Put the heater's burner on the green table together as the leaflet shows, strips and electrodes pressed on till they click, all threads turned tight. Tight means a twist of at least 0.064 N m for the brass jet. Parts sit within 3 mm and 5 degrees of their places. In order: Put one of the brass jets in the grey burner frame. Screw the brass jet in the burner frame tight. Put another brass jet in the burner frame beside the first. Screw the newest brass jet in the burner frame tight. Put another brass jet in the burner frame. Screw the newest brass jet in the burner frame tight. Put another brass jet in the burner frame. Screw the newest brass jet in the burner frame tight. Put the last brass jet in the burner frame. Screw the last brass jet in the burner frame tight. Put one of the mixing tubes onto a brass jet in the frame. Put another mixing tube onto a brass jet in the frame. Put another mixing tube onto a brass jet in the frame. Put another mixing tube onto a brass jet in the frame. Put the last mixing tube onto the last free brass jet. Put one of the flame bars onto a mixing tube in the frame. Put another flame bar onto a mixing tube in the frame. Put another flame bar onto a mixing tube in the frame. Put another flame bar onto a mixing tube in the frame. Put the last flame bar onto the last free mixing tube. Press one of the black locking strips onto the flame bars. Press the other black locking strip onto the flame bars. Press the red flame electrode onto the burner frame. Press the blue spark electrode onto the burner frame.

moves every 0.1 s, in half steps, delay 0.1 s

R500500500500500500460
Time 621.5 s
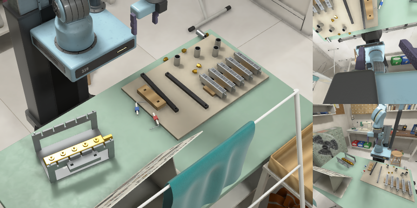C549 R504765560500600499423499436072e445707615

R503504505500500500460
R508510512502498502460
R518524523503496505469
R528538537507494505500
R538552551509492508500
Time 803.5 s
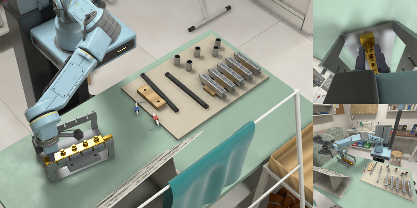C549 R427833479500600500446500584020e465760548

R507500509500386500500
R504500511500386500500
R500498510500388500500
R498498510500390502500
R499500508500388500500
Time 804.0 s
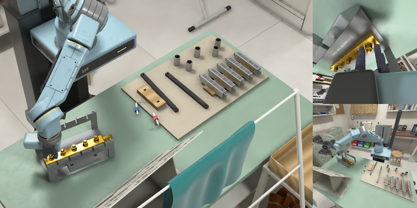C549 R428833481500600500400500492020e456750551

R497500508500388500500e463478506
R491500507500386500500e463480506
R493500507500386500500e459482505
R491500505500390500500e457484505
R491500503500390498500e457488503
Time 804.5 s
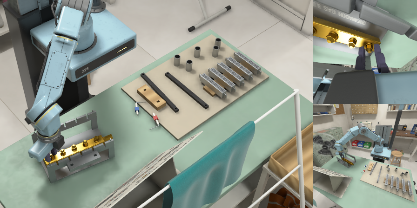C549 R427833483499600500459500409020e445744553

R492500501500398498500
R492500499498420500500
R496500497498452500500
R501500496500476500500
R501500494500492500480
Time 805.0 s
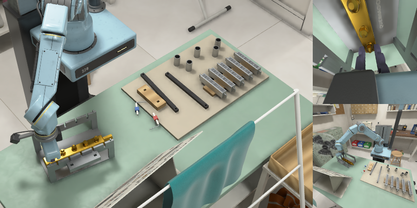C549 R425833483499600500539500408020e436742553

R503500496
hold
R500500500
hold
hold
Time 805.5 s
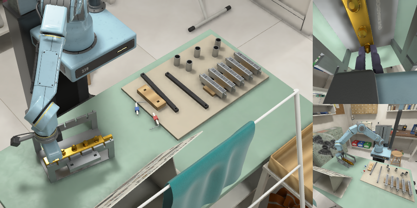C549 R426833482499600499542500409012e435743553

hold
hold
R500500502500518500500
R502500502500540500500
R504500503502568500500
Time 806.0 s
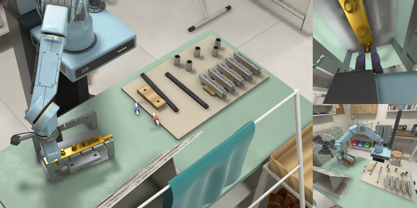C549 R426833482499600499533500406012e436743553

R504500501500594500500
R504500501500608500500e545510497
R504500499500612500500
R504500499500616500500
R503500496502616500500
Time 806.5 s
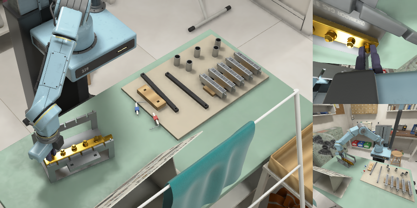C549 R427833482500600500445500417012e445745552

R503500496502614500500
R501500496500612500500e544526493
R499500496500612500500
R499500496502612500500
R497500495502612500500
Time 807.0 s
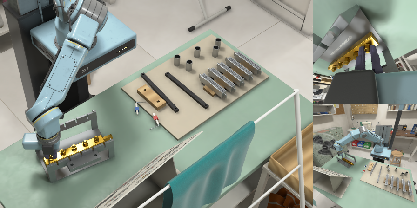C549 R428833481500600500401500510012e456751551

R497500495502612500500e536536492
R494500497500614500500
R494500497500614500500
R494500499502616500500e532544489
R494500499502612500500
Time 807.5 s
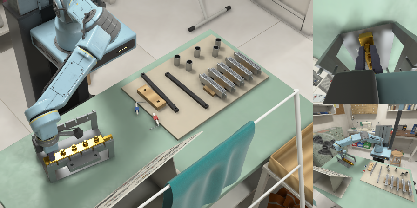C549 R427833480500600500462500593012e465760548

R494500501500614500500
R493500503500612500500
R493500503500614500500e524548492
R493500503500614500500
R495500505500614500500
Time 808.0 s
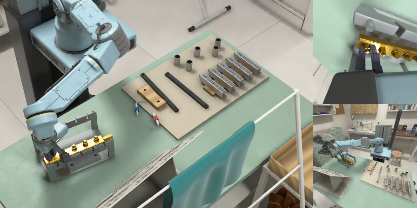C549 R425833480500600500564500577012e473772546

R495500505500614500500
R497500506500616500500e515552492
R499500506500614500500
R499500506500612500500
R501500506500610500500e509552493
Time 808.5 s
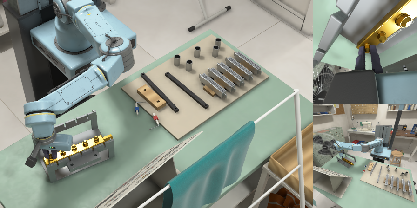C549 R425833481500600500598499479012e477785544

R501500504500608500500
R501498504500604502500
R502498502500578502500
R500498502500550500500
R500498500500526500500
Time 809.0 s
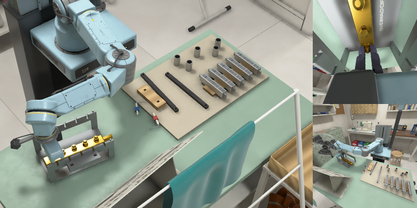C549 R426833482500600500546500411012e479797543

hold
hold
R498498500500500500510
R498498500500500500508
hold
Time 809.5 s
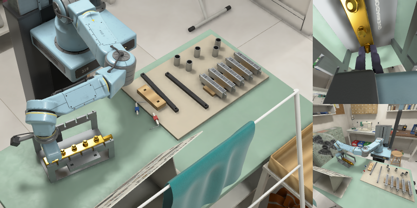C549 R426833482500600500540500408016e479798543

hold
R500500500
R499490504
R499474506
R499448504
R501426504500496500500
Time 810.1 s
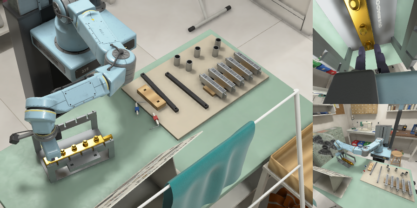C549 R425830483500600500540500408020e479795543

R519416521500482500500e513430520
R541424543500464500510e542430542
R564456564500444500500
R578488580500430500500
R587506588502424502500
